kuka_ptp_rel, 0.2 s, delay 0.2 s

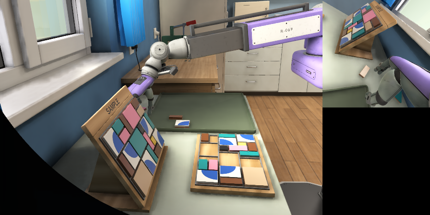R joints -12 83 179 28 -53 -47, 755 238 847, 1 2 -100, 66 75 3, 61, tips 15 10 122, 24 85 123, 6 86 123, -9 32 78, -18 32 70. Torso joints 630. Base. Camera 592 1180 1205, 9 -94 -33, -100 -8 -4

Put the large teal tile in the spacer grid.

PTP_REL {A1 1.15, A2 -0.01, A3 40.0, A4 -1.30, A5 0.16, A6 1.99}
GRIP(61.2)
